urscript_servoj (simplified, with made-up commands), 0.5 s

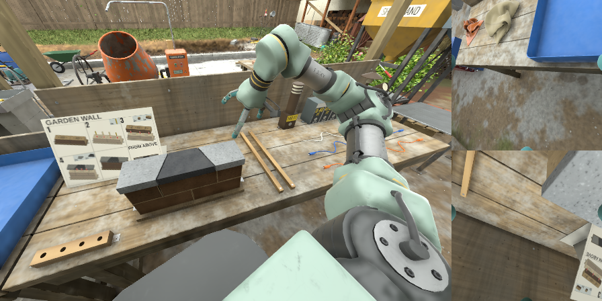R joints 98 68 -65 119 -136 122 112, 474 -355 1107, 47 0 -88, 23 97 12, 142, tips 0 -82 147, 71 41 147, -71 41 147. L joints 119 -4 80 131 83 104 117, 374 569 1167, 67 47 -57, 37 -88 -29, 142, tips 0 82 146, 71 -41 147, -71 -41 147. Torso joints 330. Base. Head -33 41. Camera 96 -47 1373, 63 -41 -66, -55 -84 0
right: servoj([1.7033, 1.1832, -1.1399, 2.0827, -2.3714, 2.1287, 1.9628])
right: rq_move(0)
right: set_thumb([0.000, -0.082, 0.147])
right: set_index([0.071, 0.041, 0.147])
right: set_middle([-0.071, 0.041, 0.147])
left: servoj([2.0817, -0.0623, 1.3922, 2.2844, 1.4479, 1.8136, 2.0450])
left: rq_move(0)
left: set_thumb([0.000, 0.082, 0.146])
left: set_index([0.071, -0.041, 0.147])
left: set_middle([-0.071, -0.041, 0.147])
set_torso([0.330])
set_base([0.000, 0.000, 0.0000])
set_head([-0.5764, 0.7193])

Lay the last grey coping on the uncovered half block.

right: servoj([1.5589, 1.3853, -0.9689, 2.1440, -2.3661, 1.6850, 2.0515])
left: servoj([2.0800, -0.0630, 1.3922, 2.2836, 1.4488, 1.8133, 2.0466])
left: set_thumb([0.000, 0.083, 0.146])
left: set_index([0.070, -0.041, 0.147])
set_base([0.000, 0.000, -0.0002])
set_head([-0.5753, 0.7194])
